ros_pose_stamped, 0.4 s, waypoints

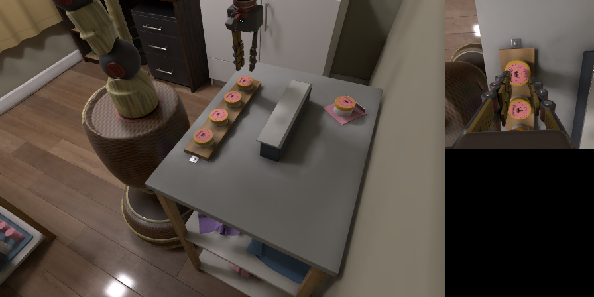R 436 50 113, 1 0 -100, 93 -38 1, 30. Base. Camera 476 -729 601, -12 64 -76, 99 10 -7
pose: {position: {x: 0.4359, y: 0.0502, z: 0.1134}, orientation: {x: 0.830, y: 0.558, z: 0.003, w: 0.003}}
gripper: {position: 0.0300}
base: {forward: 0.0000, left: 0.0000, turn_left: 0.000}

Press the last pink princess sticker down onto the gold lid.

pose: {position: {x: 0.4354, y: 0.0500, z: 0.1763}, orientation: {x: 0.830, y: 0.558, z: 0.003, w: 0.003}}
gripper: {position: 0.0737}
base: {forward: 0.0002, left: 0.0001, turn_left: 0.000}
